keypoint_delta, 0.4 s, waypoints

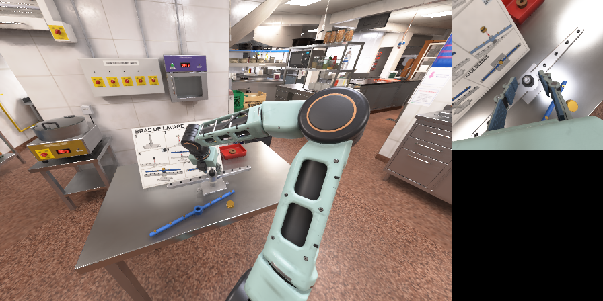R -68 448 564, 12 86 50, 98 -1 -21, 56. Base. Camera 552, 0 51 86, 100 0 0

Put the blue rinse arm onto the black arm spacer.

R499488495504499502495500503
